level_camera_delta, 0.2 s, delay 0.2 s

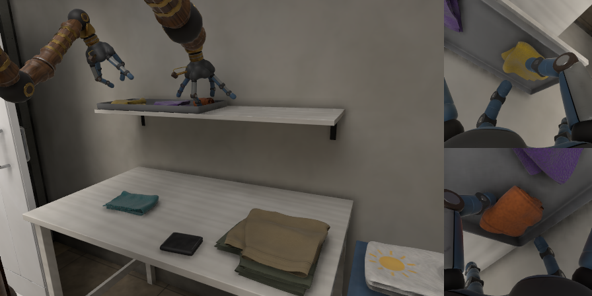R -76 121 1359, 16 94 30, 44 -34 83, 97, tips 0 -59 180, 146 0 157, 0 58 179, -140 0 163. L -489 29 1405, 32 89 34, -60 46 -65, 40, tips 0 30 179, 146 0 157, 0 -30 179, -146 0 157. Base. Camera 545, -1 25 97, 100 3 0

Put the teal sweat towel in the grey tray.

R501498500500500500499t500501500i500500500m500500500r494500494 L500500500t500501499i500500500m500500500r500500500 B500500500
